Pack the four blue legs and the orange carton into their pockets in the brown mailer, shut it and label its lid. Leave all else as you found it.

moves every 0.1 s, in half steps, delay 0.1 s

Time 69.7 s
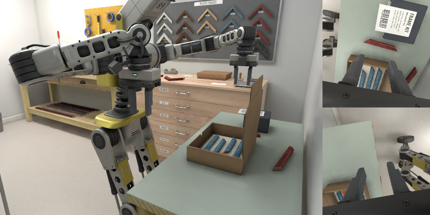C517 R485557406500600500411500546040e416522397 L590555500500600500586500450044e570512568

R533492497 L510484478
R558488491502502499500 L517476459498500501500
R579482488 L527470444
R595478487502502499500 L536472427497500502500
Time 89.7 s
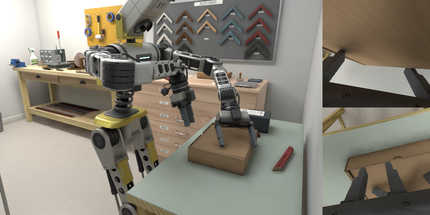C517 R527583452527595485551500586034e471527401 L567595428503565424599507510110e565539539

R507500477502500503500 L505510501508500502500
R512498458504500507500 L506502499510498505500
R517496439506498510500 L510486497512498512500
R521496427507500512500 L511462498508500509496e502472496
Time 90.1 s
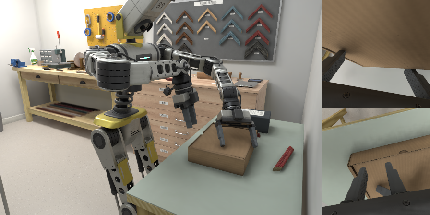C517 R530583443522597487551500586034e467527399 L568594428499570428599512511110e565538537

R523496421508500514500 L511444507503502501500e510458508
R523496421508500514500 L513448529496502486496e517458536
R523496421507500512500 L516462558491504470500
R522496424507500512500 L517480583488508461496
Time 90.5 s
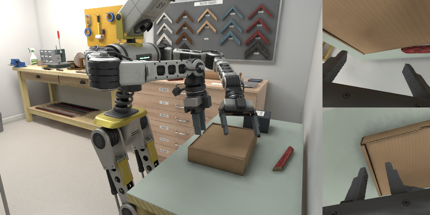C517 R535582425512599494551499586034e463526397 L571584434505568427600502509104e569529545

R519498430507500512500 L517492595487508454500e516522612
R518498440506500510500 L518498599489508451496e504552615
R514498457502500508500 L521500604490506445500e492552622
R509498472500500504500 L522500610492504440496e481540619
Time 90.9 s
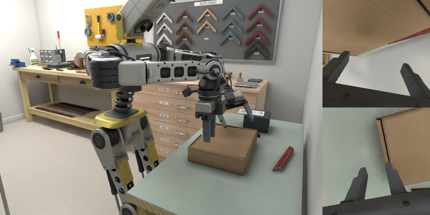C517 R539581412504600499551499586034e466526398 L575583457524556421594466505096e570537570

R503498486 L521502613494502440500
L522504615497500441496
L522504615499498440500
L522502615501496439496
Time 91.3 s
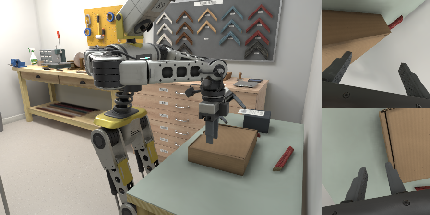C517 R539581410503600499551499586034e466526398 L579583479543540420574433506088e564542590

L522502615505494439500
L523504617506490440496
L524504614509488441500e454480560
L524504607510488443496
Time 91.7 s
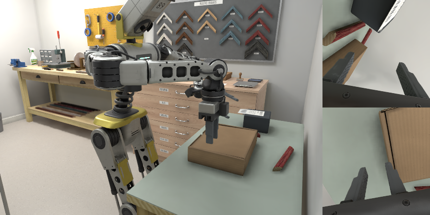C517 R539581410503600499551499586034e466526398 L585584508564517425531405505080e549542614

L528508588508488451500
L528514562508488463496
L529518529506492475500
L525518503502496487496
